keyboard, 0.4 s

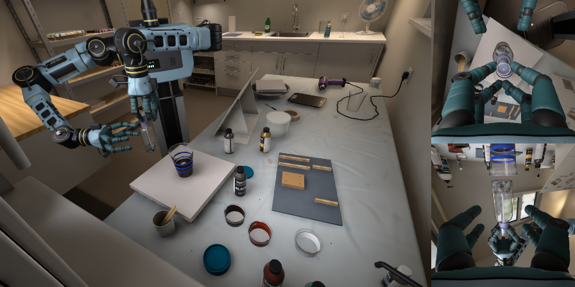R -318 372 603, 100 4 1, -1 -2 100, 70, tips 18 -43 131, 19 43 131, -19 43 131, -19 -43 131. L -237 298 603, -3 100 0, 6 0 100, 15, tips 19 16 131, 19 -15 130, -19 -7 131, -19 4 131. Base. Camera 602, -3 57 82, 100 6 0

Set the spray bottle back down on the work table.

L> d6 f24 w67 e2 l1 x15
